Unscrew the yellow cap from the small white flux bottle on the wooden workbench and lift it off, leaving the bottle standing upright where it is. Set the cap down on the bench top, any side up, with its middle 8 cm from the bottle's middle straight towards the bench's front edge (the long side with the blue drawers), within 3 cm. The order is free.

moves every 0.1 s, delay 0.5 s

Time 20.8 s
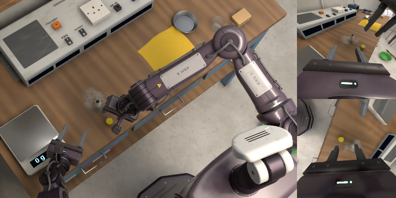C568 R507857376468594512410466527050e588758399 L477860362526536590596500472058e475784243

hold
hold
hold
hold
hold
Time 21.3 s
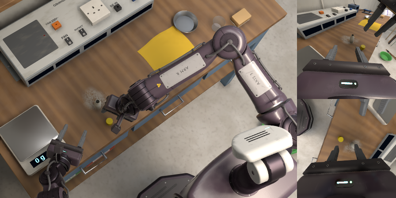C568 R506857376468594512410466527050e588758399 L477860362526536590596500472058e475784243

hold
hold
hold
hold
hold
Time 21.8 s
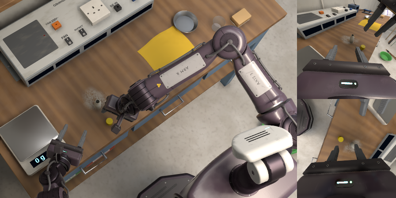C568 R506857376468594512410466527050e588758399 L477860362526536590596500472058e475784243

done
